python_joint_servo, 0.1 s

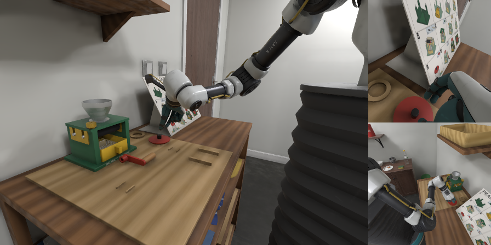R joints -16 45 106 6 -108 152, 265 -560 83, 25 -28 -93, -75 -67 0, 34, tips 15 23 124, 23 71 125, 6 72 125, -10 40 66, -21 39 59. Torso joints 449. Base. Camera 572 45 303, -53 -79 -29, -83 55 2
arm.servo_j([-0.277, 0.781, 1.857, 0.111, -1.892, 2.660])
arm.gripper.move(0.034)
arm.move_thumb(0.015, 0.023, 0.124)
arm.move_index(0.023, 0.071, 0.125)
arm.move_middle(0.006, 0.072, 0.125)
arm.move_ring(-0.010, 0.040, 0.066)
arm.move_little(-0.021, 0.039, 0.059)
torso.move(0.449)
base.move(0.000, 0.000, 0.000)

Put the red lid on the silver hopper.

arm.servo_j([-0.224, 0.710, 1.752, 0.033, -1.829, 2.602])
arm.move_thumb(0.015, 0.022, 0.124)
arm.move_ring(-0.010, 0.041, 0.065)
